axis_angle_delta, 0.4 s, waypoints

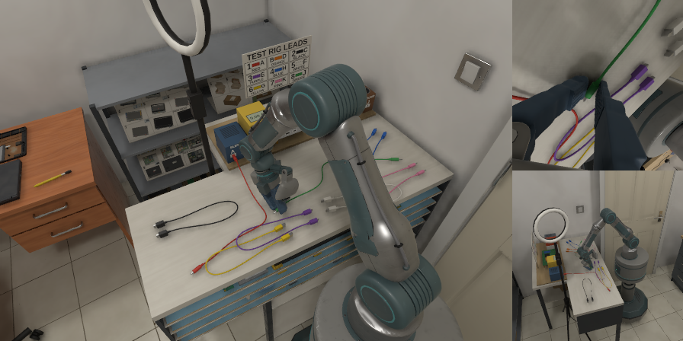R 444 37 14, -33 -15 -93, -85 -38 36, 17. Base. Camera -101 351 873, 63 -27 -73, -45 -89 -6

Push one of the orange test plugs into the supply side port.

position: 0.8 0.4 2.6
